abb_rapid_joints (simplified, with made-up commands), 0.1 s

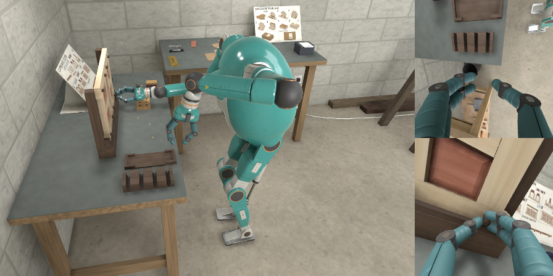R joints 24 30 -8 87 -49 -15 144, 649 -351 849, 100 -4 -2, -2 -90 44, 3, tips 0 -10 145, 12 10 146, -12 12 147. L joints 115 114 -94 129 96 -73 37, 389 393 1021, 28 0 -96, -96 3 -27, 27, tips 0 23 146, 12 -22 147, -12 -22 147. Torso joints 454. Base. Camera 481 1363 1703, -16 -80 -57, -98 19 1
T_ROB_R: MoveAbsJ [23.8,30.4,-7.7,87.4,-49.1,-14.8,143.6], v10, fine, tool0;
T_ROB_R: g_MoveTo 3.5;
T_ROB_R: Set_thumb [0.0,-9.9,145.1];
T_ROB_R: Set_index [11.5,9.8,145.8];
T_ROB_R: Set_middle [-11.5,11.6,146.5];
T_ROB_L: MoveAbsJ [114.9,114.4,-94.0,128.6,96.3,-73.2,36.7], v10, fine, tool0;
T_ROB_L: g_MoveTo 27.5;
T_ROB_L: Set_thumb [0.0,22.7,145.6];
T_ROB_L: Set_index [11.5,-21.9,147.0];
T_ROB_L: Set_middle [-11.5,-21.9,146.9];
Set_torso [454.1];
Set_base [0.0,0.0,0.0];

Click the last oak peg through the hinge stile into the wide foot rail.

T_ROB_R: MoveAbsJ [24.6,30.3,-7.8,86.5,-48.8,-14.6,143.3], v40, fine, tool0;
T_ROB_R: g_MoveTo 0.0;
T_ROB_R: Set_thumb [0.0,-2.0,141.6];
T_ROB_R: Set_index [11.5,5.5,143.7];
T_ROB_R: Set_middle [-11.5,3.0,143.4];
T_ROB_L: MoveAbsJ [114.9,114.3,-94.0,128.6,96.3,-73.1,36.6], v10, fine, tool0;
T_ROB_L: g_MoveTo 27.8;
T_ROB_L: Set_thumb [0.0,23.4,145.5];
T_ROB_L: Set_index [11.5,-22.0,146.9];
T_ROB_L: Set_middle [-11.5,-22.0,146.8];
